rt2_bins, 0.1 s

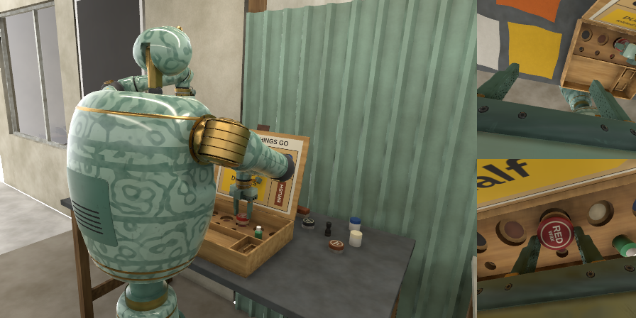R 492 1 71, 0 0 -100, 1 -100 0, 53. L 450 308 419, 0 0 -100, 0 -100 0, 110. Base. Camera -514 -686 599, 79 56 -23, 59 -81 4

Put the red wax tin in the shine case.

0 129 129 126 128 128 128 144 128 128 128 128 128 128 0 128 128 128
